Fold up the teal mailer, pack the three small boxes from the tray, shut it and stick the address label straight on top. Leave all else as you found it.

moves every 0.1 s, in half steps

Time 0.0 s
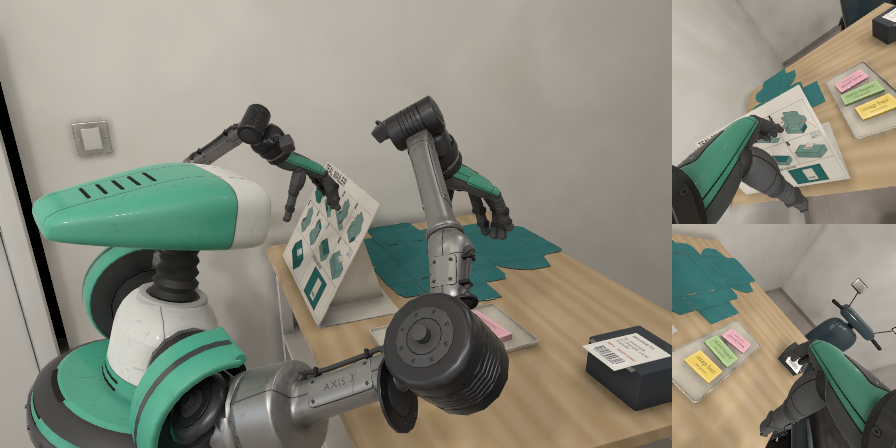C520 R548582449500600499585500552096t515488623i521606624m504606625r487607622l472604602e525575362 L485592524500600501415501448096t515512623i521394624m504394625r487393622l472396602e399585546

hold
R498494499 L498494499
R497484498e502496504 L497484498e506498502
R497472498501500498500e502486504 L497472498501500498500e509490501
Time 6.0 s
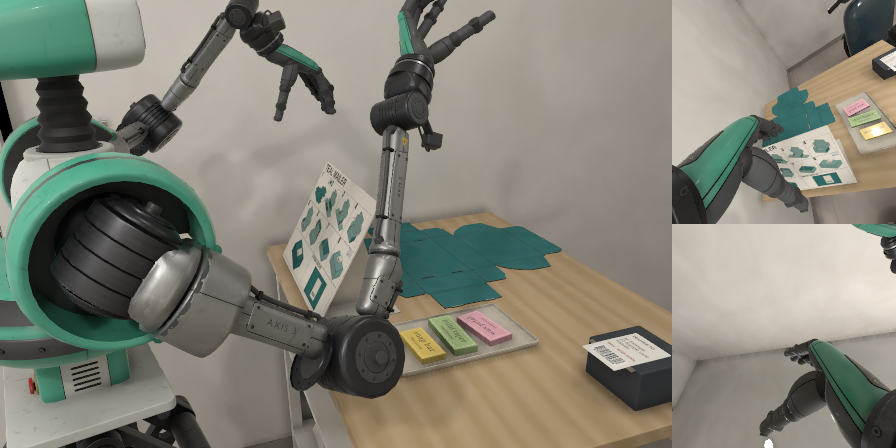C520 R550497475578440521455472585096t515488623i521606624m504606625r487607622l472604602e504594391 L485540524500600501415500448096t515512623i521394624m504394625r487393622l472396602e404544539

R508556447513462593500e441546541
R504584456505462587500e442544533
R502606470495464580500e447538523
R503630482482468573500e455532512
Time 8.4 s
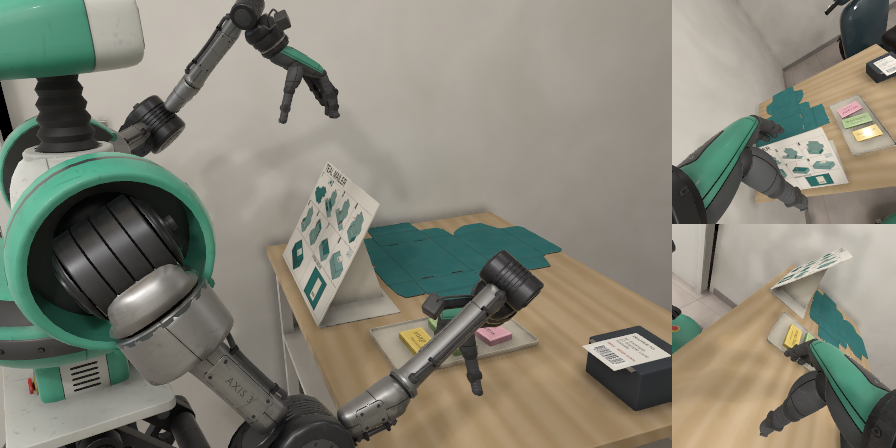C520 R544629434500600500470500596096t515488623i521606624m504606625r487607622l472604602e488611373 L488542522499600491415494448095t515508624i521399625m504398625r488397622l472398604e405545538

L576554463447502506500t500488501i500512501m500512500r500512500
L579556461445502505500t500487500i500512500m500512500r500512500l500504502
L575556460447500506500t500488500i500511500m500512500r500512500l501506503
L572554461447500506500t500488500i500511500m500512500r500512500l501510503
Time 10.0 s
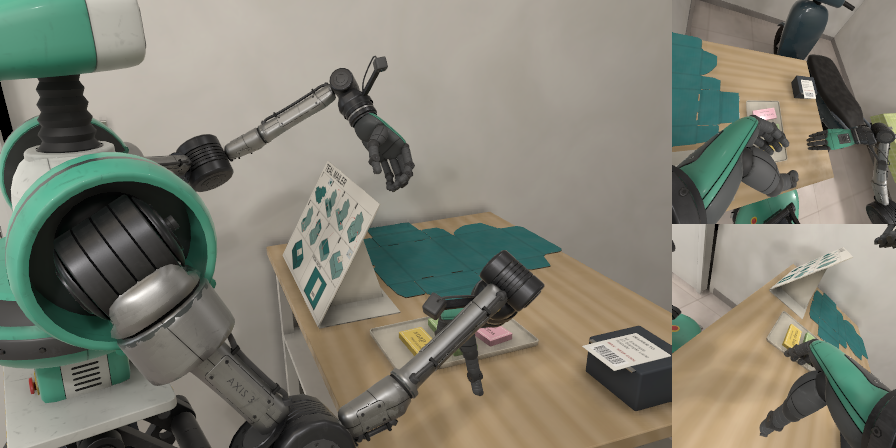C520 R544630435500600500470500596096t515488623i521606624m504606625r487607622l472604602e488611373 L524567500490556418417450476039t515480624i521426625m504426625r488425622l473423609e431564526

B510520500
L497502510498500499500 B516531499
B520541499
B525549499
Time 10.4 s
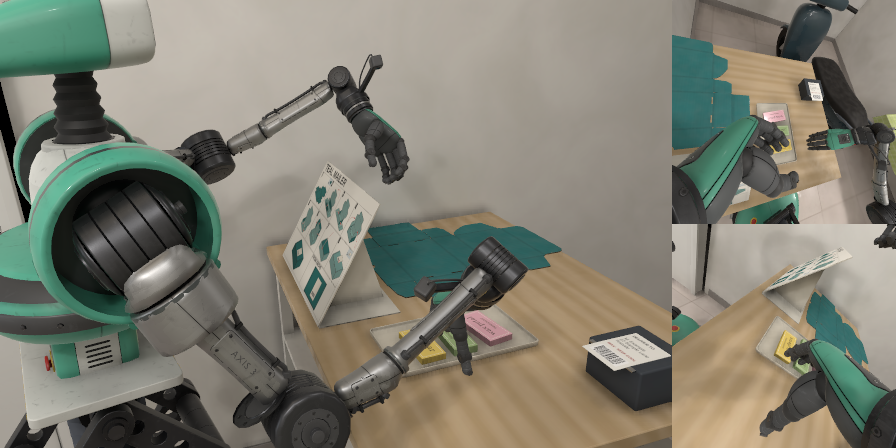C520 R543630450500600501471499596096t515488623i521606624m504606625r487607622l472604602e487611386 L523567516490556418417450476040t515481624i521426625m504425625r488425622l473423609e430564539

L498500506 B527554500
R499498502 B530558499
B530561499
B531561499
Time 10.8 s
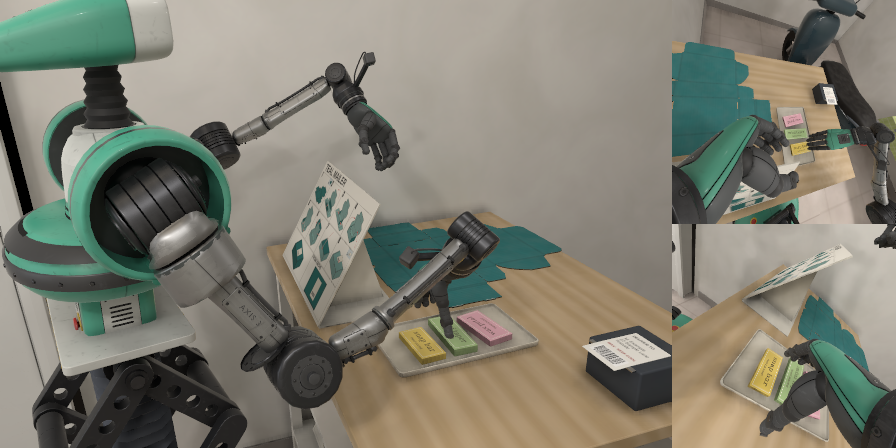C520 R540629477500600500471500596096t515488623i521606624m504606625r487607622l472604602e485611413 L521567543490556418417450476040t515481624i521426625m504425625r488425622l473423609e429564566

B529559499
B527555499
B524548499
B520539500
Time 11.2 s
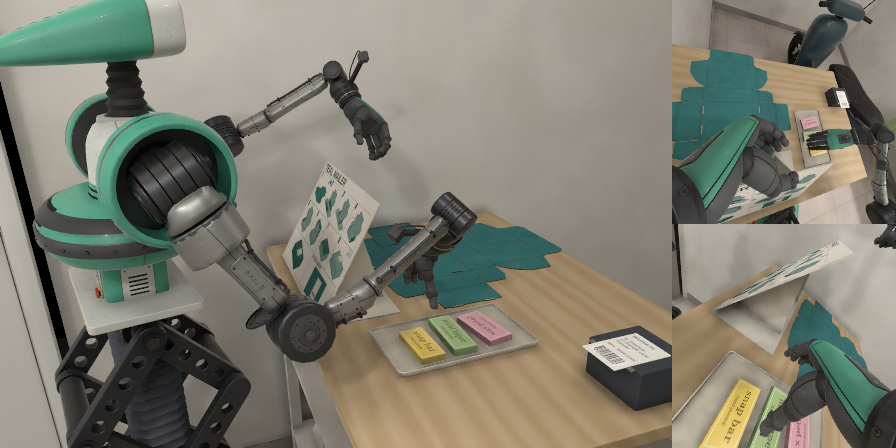C520 R539629499500600500471500596096t515488623i521606624m504606625r487607622l472604602e483611438 L519567566490555417417450477040t515481624i521426625m504425625r488425622l473423609e427564591

B515530500
B510520500
hold
hold
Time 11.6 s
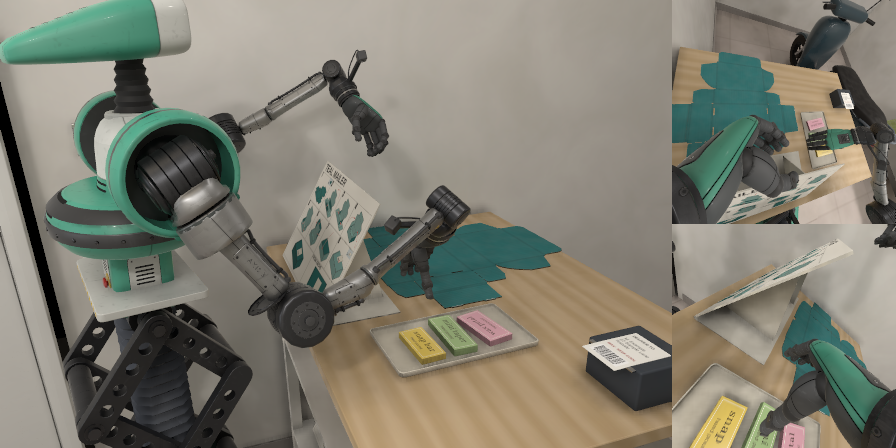C520 R538629509500600500471500596096t515488623i521606624m504606625r487607622l472604602e482611448 L518567576490555417417450477040t515481624i521426625m504425625r488425622l473423609e426564601

hold
hold
hold
hold
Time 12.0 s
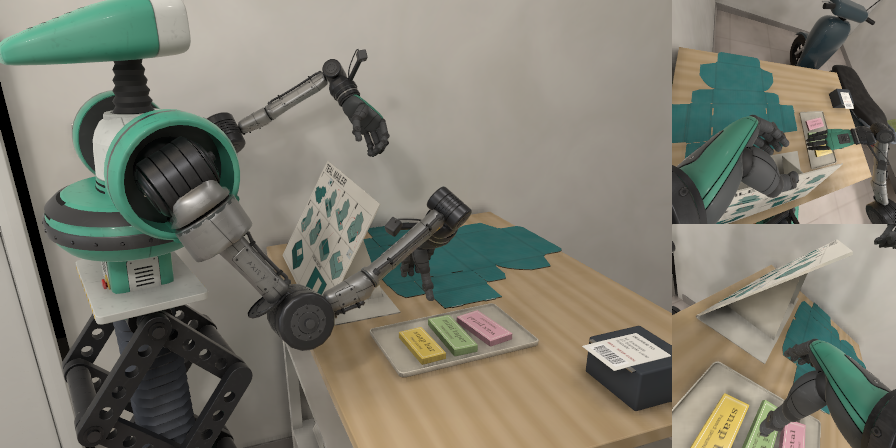C520 R538629508500600500471500596096t515488623i521606624m504606625r487607622l472604602e482611448 L518567574490556418417450476040t515481624i521426625m504425625r488425622l473423609e426564601

E498508
E493531
E486564
E479598
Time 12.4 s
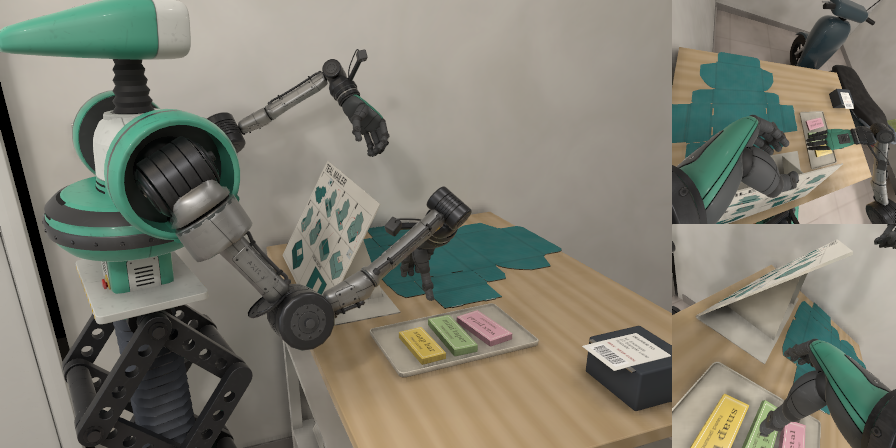C520 R538629508500600500471500596096t515488623i521606624m504606625r487607622l472604602e482611448 L519567574490556418417450476040t515481624i521426625m504425625r488425622l473423609e426564601

E474621
E472628
E474617
E480589
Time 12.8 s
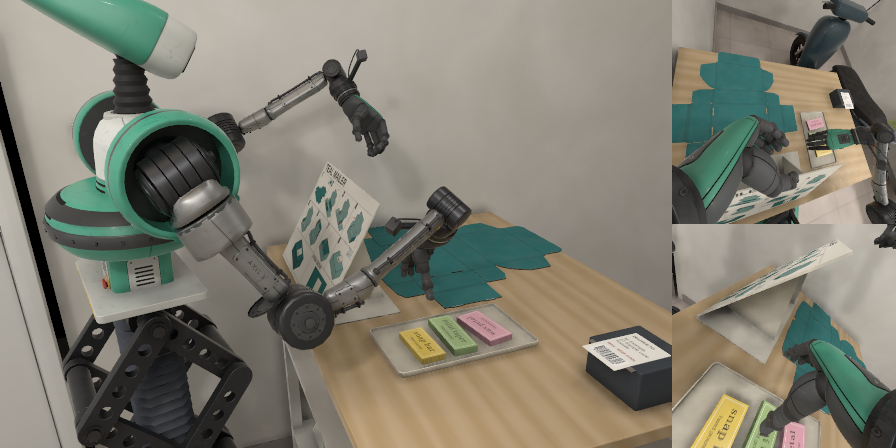C520 R538629508500600500471500596096t515488623i521606624m504606625r487607622l472604602e482611448 L519567575490556418417450476040t515481624i521426625m504425625r488425622l473423609e426564601

E488553
hold
hold
hold
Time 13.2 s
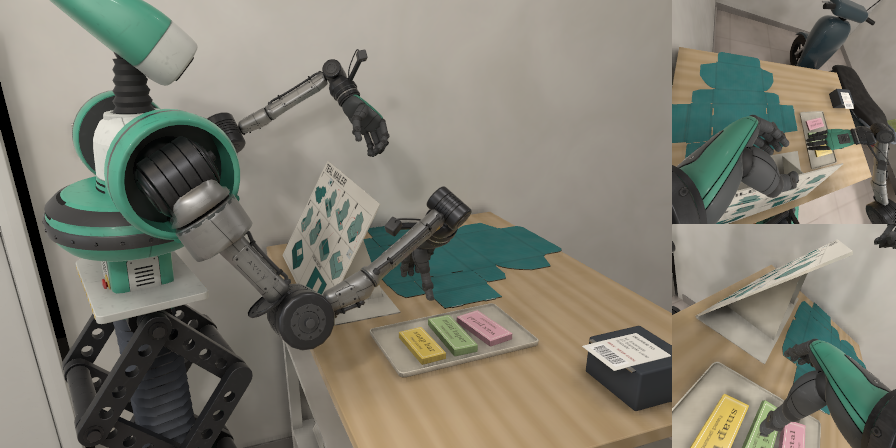C520 R538629508500600500471500596096t515488623i521606624m504606625r487607622l472604602e482611448 L518567575490556418417450476040t515481624i521426625m504425625r488425622l473423609e426564601

hold
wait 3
Le510518487
Le520532476
Le523536471
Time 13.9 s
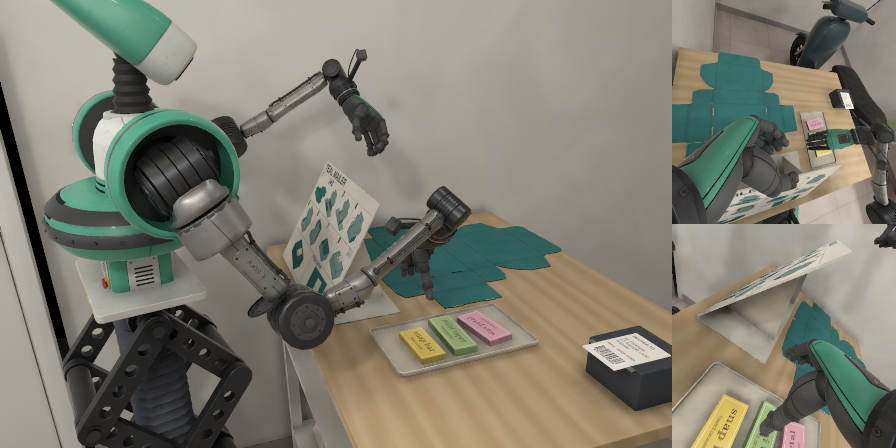C520 R538629508500600500471500596096t515488623i521606624m504606625r487607622l472604602e482611448 L518567575490556418417450476040t515481624i521426625m504425625r488425622l473423609e428567598

Le523532469
L499500497e524530467
Le524526467
hold
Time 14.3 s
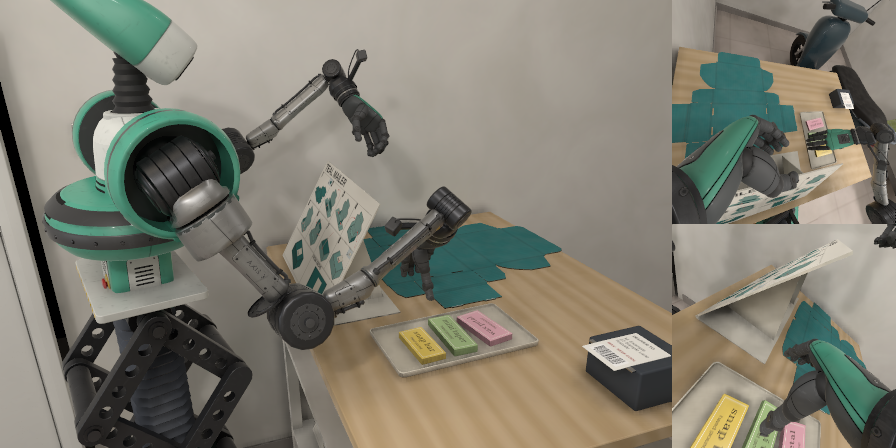C520 R538629508500600500471500596096t515488623i521606624m504606625r487607622l472604602e482611448 L518567575490556418417450476040t515481624i521426625m504425625r488425622l473423609e433574592

hold
hold
R499512502t500504501i500497501m500496500r500496500l500497502 L491514500
R497526505t500509501i500491501m500490500r500491500l500493504 L482528500
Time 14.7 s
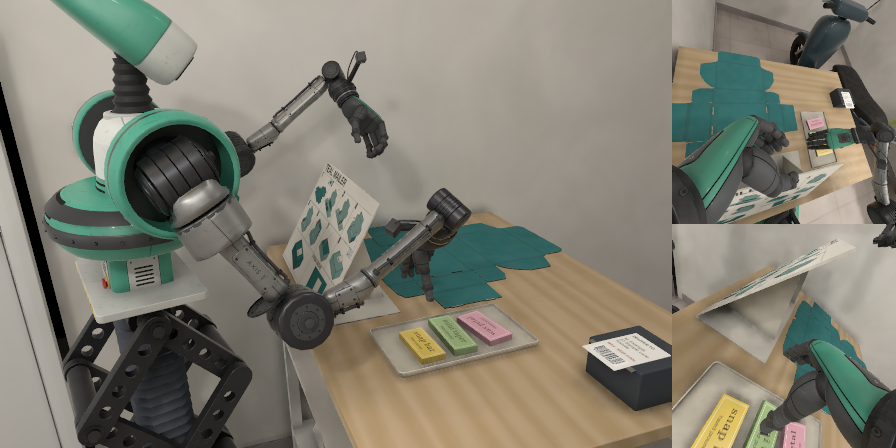C520 R538631508500600500471500596096t515490624i521604625m504604625r488604622l472603603e482611448 L517569574490556418417450476040t515481624i521426625m504425625r488425622l473423609e433575591

R497532507t500510501i500489501m500488500r500488500l500491504 L478536501
R497530507t500513500i500488500m500488500r500488500l501491504 L478534501
R497532505t500512500i500489500m500488500r500488500l501492503 L478534499498502499500
R497532505t500512500i500489500m500488500r500488500l500491502 L480536500
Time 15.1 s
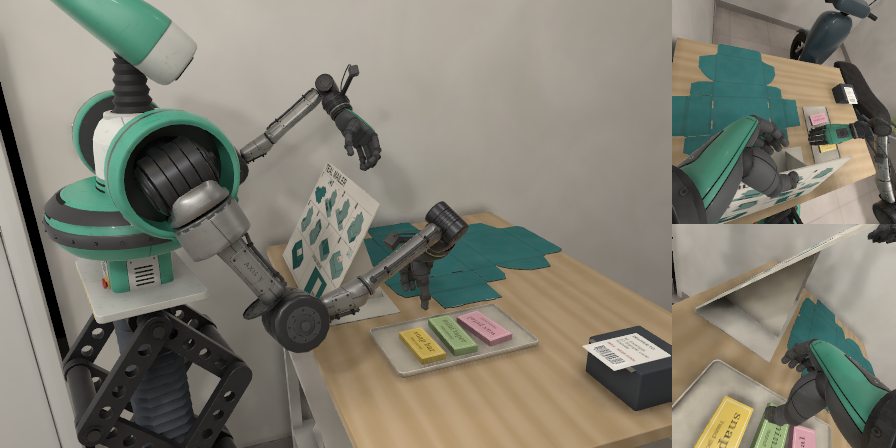C520 R537637510500600500471500596071t515504624i521590626m504590625r488590622l473593608e480613447 L513575574490556418416450477040t515481624i521426625m504425625r488425622l473423609e428582592

R497532505t500513500i500489500m500488500r500488500l500487501 L479536501
R497530505t500512500i500489500m500488500r500488500l500487500 L480534500
R498518504t500510500i500488500m500488500r500488500l500488500 L487520500
R499506502t500509500i500488500m500488500r500488500l500487500
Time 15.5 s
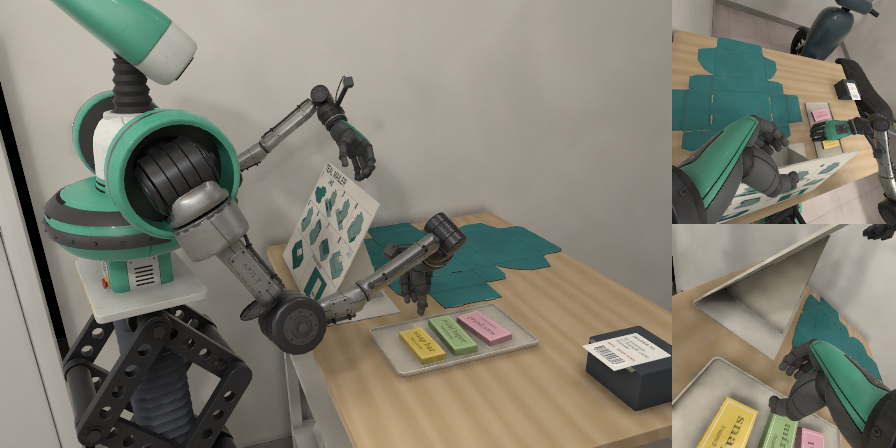C520 R537643511500600500471500596038t515520624i521573626m504572625r488573622l472575609e479613447 L510582574490556418416450477040t515481624i521426625m504425625r488425622l473423609e423587592

Rt500509500i500488500m500489500r500489500l500493500
R500500500500498500500t500509500i500494500m500495500r500495500l500495500 L501500498
Rt500503500i500496500m500496500r500497500l500497500
Rt500504500
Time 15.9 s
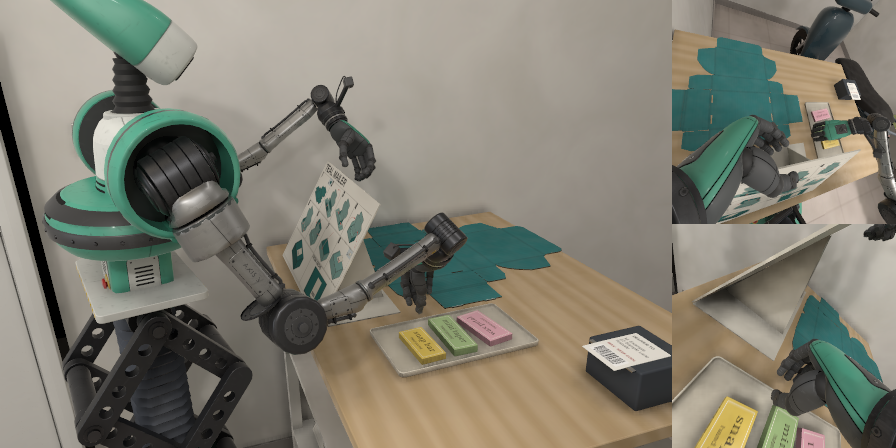C520 R537643511500600500470500595022t515528625i521564626m504564625r488565622l472567609e479613447 L510582574489556418416450477040t515481624i521426625m504425625r488425622l473423609e423587592

R500502500t500504499i500496499m500498499r500498500l500497500 L498502499t500497500i500502500m500502500r500503500l500502500
R498518499t500501500i500498500m500499500r500498500 L490514498t500495500i500504500m500504500r500505500l500504500
R498534499t500507498i500495499m500497499l500499500 L482528496i500504500m500504500r500505500l500504500
R497534501t500501500i500501500m500499500 L480536495t500497500i500501500m500501500l500503500
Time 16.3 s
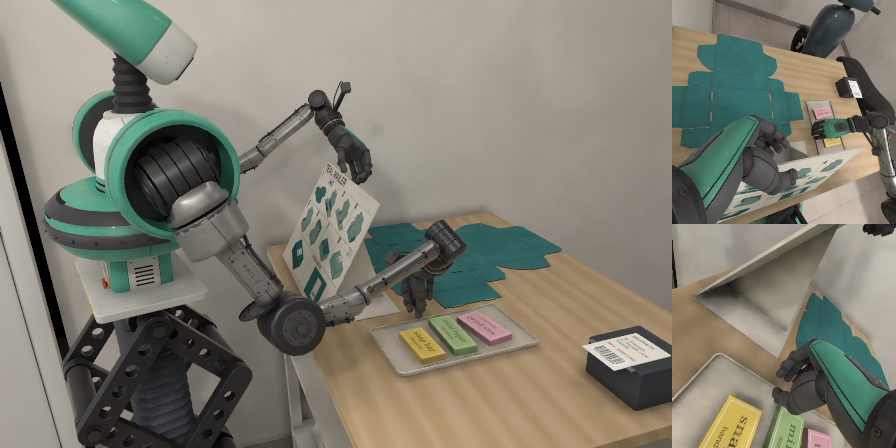C520 R537647511500600500470500595016t515531624i521561625m504562625r488563622l472565609e478614447 L508585574489556418416450477033t515477624i521429625m504429625r488429622l473426609e421589592

R499522502i500501500 L480536495t501488497i500505499m500503499l500502500
R500514500 L478536496t500498500i500501500m500501500
R500512500 L480534495t501493499i500505500m500503500
L486522496t499506502i500499501m500500501
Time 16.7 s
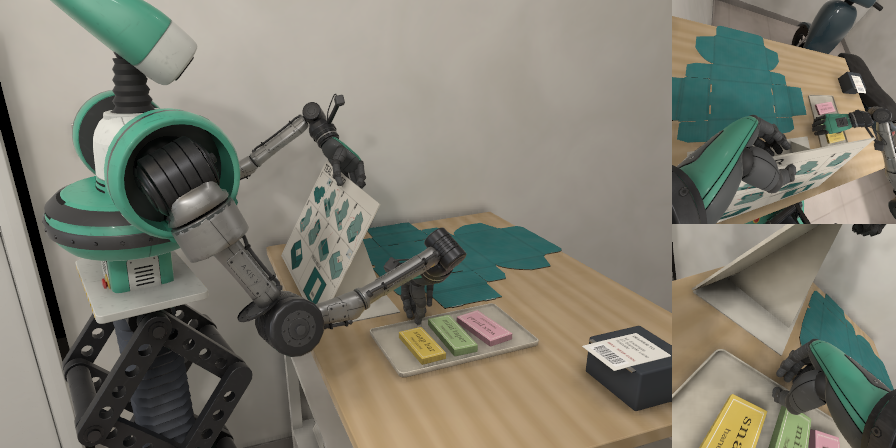C520 R537651511500600500470500595015t515532624i521562625m504562625r488563622l472565609e477614447 L504593573489556418416450477023t515470623i521433625m504431625r488430622l472428609e415594592

R498502499 L495510497500500500500t500505501
hold
Rt500501500i500498500m500498500r500497500l500497500 Lt500497500i500503500m500503500r500503500l500503500
Rt500504500i500495500m500496500r500495500l500495500 Lt500495500i500506500m500505500r500505500l500505500
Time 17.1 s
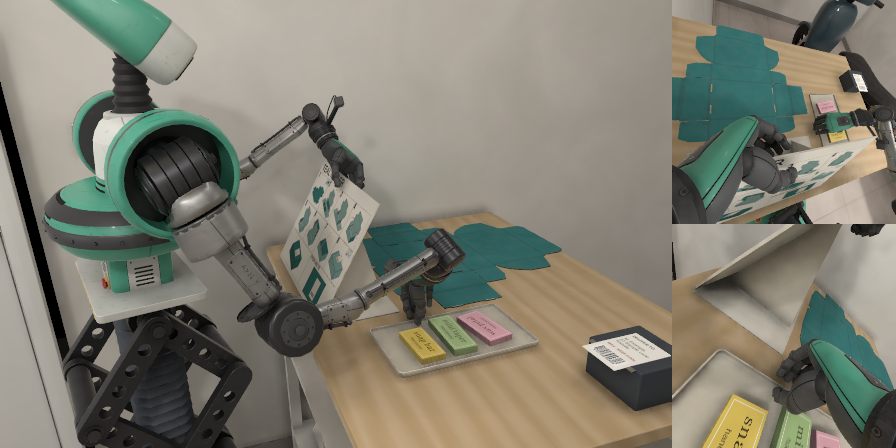C520 R537651511500600500470500595014t515532624i521561625m504561625r488561622l472563609e477614447 L503593573489557418416451477026t515473624i521433626m504432625r488432622l472430609e415595592

Rr500495500 Lt500495500i500506500m500505500r500505500l500505500
Rt500504500i500495500m500496500r500495500l500495500 Lt500495500i500506500m500505500r500505500l500505500
Rt500504500i500495500m500496500r500495500l500495500 Lt500496500i500506500m500505500r500505500l500505500
Ri500495500m500496500r500494500l500495500 Lt500496500i500506500m500505500r500505500l500506500
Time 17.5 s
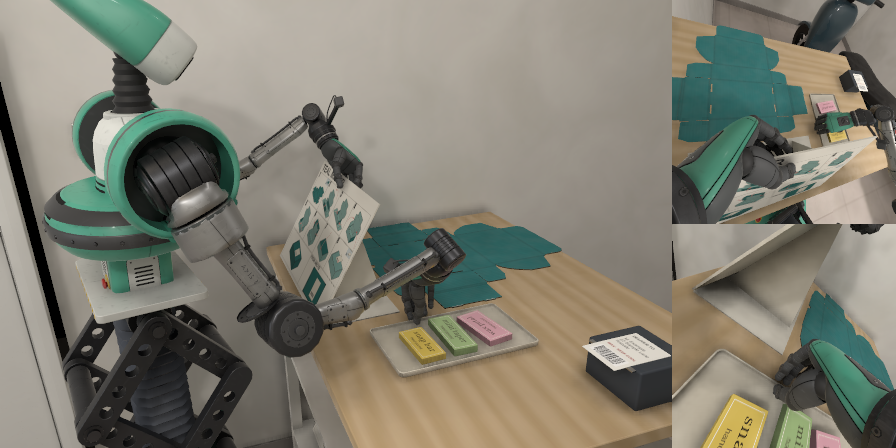C520 R537651511500600500470500595004t515536624i521555626m504555625r488555622l472557609e477614447 L503593573489557419416451477013t515467624i521441626m504439626r488438622l472436609e415595592

Rt500504500i500495500m500496500l501495500 Lt500496500i500506500m500505500r500505500l500506500
Rt500499500m500496500 Lt500495500i500506500m500505500r500505500l500506500
Rt501511496i500494497m500499499r500497500l500496500 Lt500495500i500506500m500506500r500505500l500506500
Rt502522491i499489495m500497498 Lt500500499m500506500r500505500l500506500
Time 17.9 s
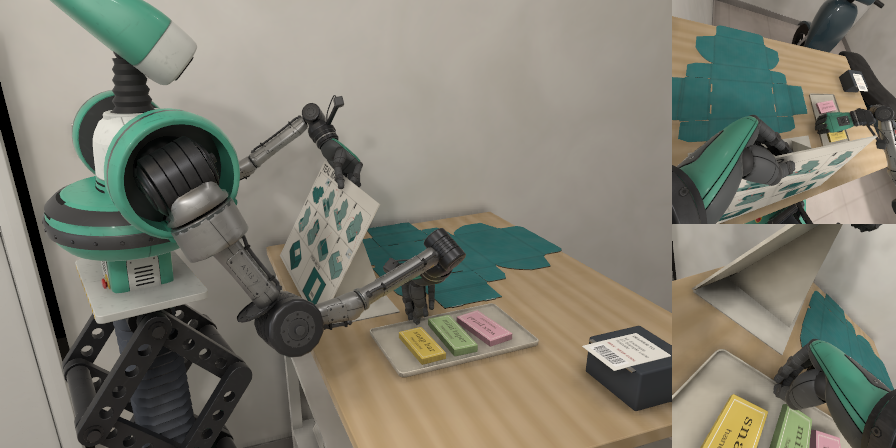C520 R537651511500600500470500595000t515538624i521551625m504553625r487551622l472552609e477614447 L503593573489557418416451477003t515464625i521448626m504446626r488445622l472444609e415595592

Rt504530485i499486492m500495496 Lt500498499i500503499m500501499r500506500l501505500
Rt503528487r501494497 Lt501489496i500506497m500501498r500507500l501505500
Rt503527487i497484493m501493497r501493497l500499500 Lt502477492i499511495m500503497
Rt503520490i494489495m501496498r501496498 Lt504468485i498516492m500506496r501505498
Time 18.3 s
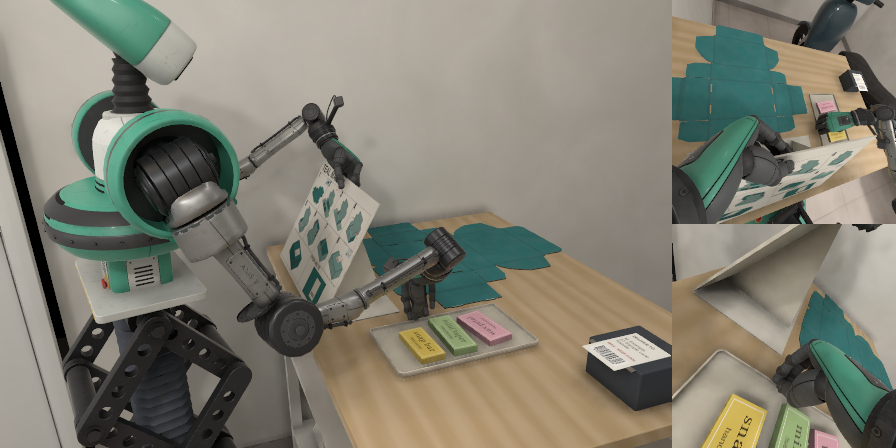C520 R537650511500600500470500595000t514545622i521550624m504550623r487549622l472550609e477614447 L503593573489557419416451477000t515462624i521449625m504448623r487450623l473450610e415595592

Rt504522489i496488495 Lm500505498r501506497
Ri500485493m500496498 Lt503470486i498516492r501507497
Ri498486493 Lt503471486r501506497
hold
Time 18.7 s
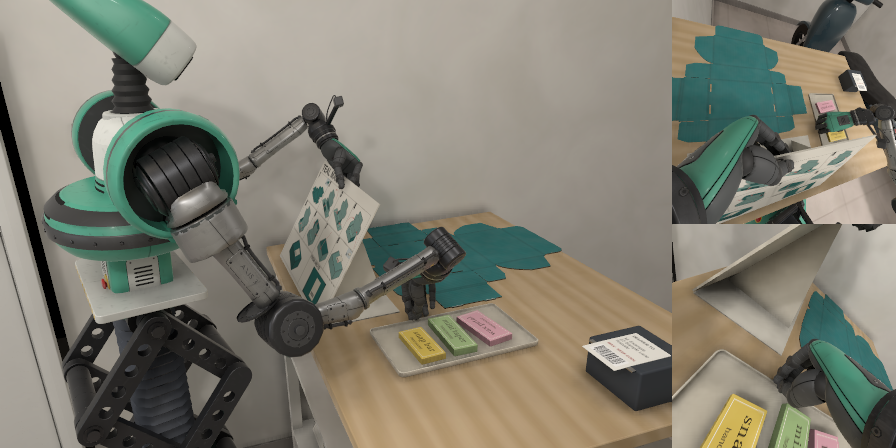C520 R537650511500600500470500595000t514545622i523548624m504550623r488549622l472550609e477614447 L503593572489557418416451478000t515462624i519450625m504449623r487450622l473450610e415595592

Lr502507497
hold
Ri496489495
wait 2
Rt504519490i497491495m501497498r500502500l500501500
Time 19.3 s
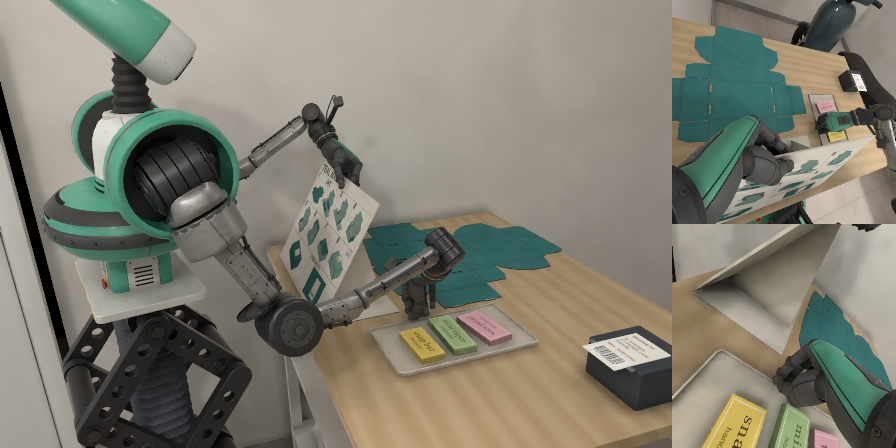C520 R537650511500600500470500596000t514545622i523548624m504551623r489545620l472550609e477614447 L503593572489557418416451478000t515462624i519450625m504449623r488450623l472450610e415595592

Rt503506497i497500498m500503500r499508501l499506500
Rt502492502i499510501m500508502r499513502l500510500
Rt501486503i499512502m500511502r500510501l500510500
Rt502486503i500510501r500509501l500508500
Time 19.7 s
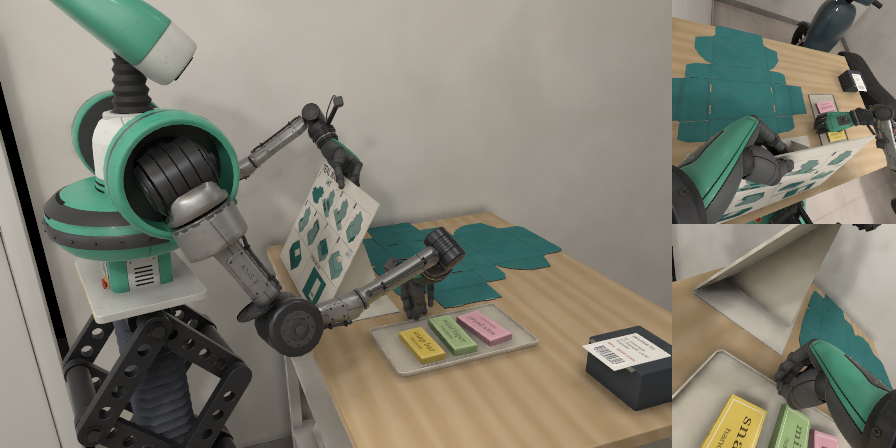C520 R537650511500600501470500595003t514542622i522558625m504560625r488557621l472560609e477614447 L503593573489557418416451478000t515462624i519450625m504449623r488450623l473450610e415595592

Rt501485503i499506500r500506500l501506500
Rt501489502
Rt500497500
R500502500496500498500
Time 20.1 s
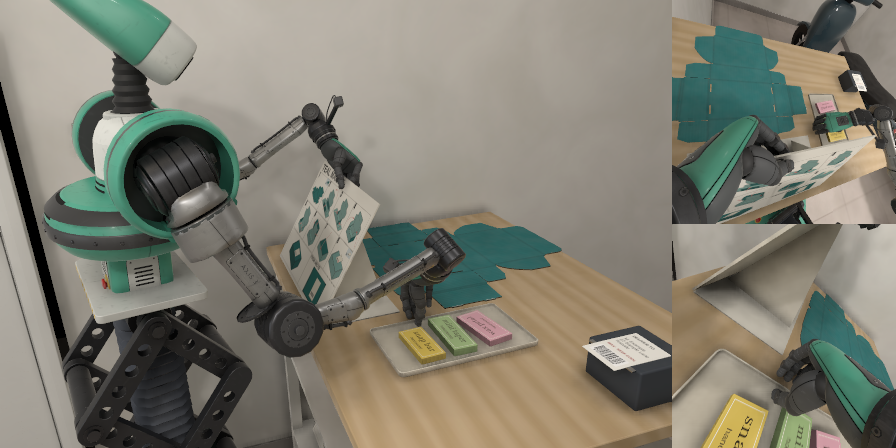C520 R537651511500600500470500595019t515529624i521562625m504563625r488562621l473565609e477614447 L503593573489557418416451478000t515462624i519450625m504449623r488450623l473450610e415595592

R499504502493500497500t500502500
R498506504490500498500
R498508504488500497500
R499510502490500498500t500502500
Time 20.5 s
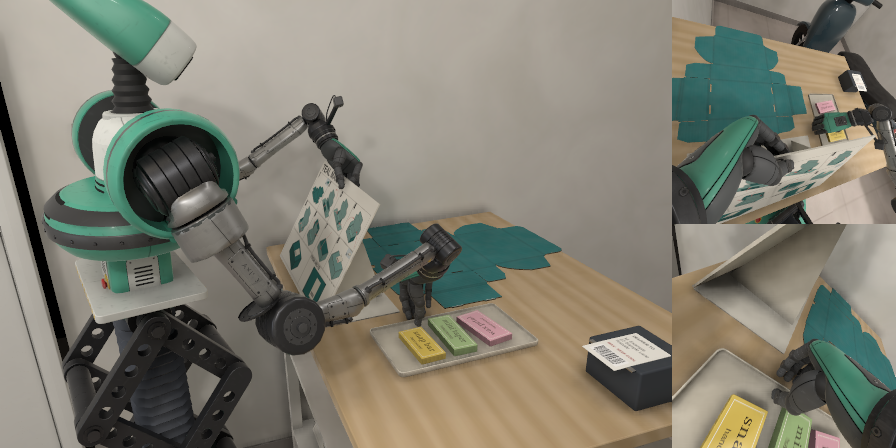C520 R537651511503600493470508595018t515529625i521562625m504563625r488563621l473565609e478614447 L503593573489557418416451478000t515462624i519450625m504449623r488450623l473450610e415595592

Rt500503500
hold
Rt499503500 Lt503471487i501515494r501507496
hold
hold
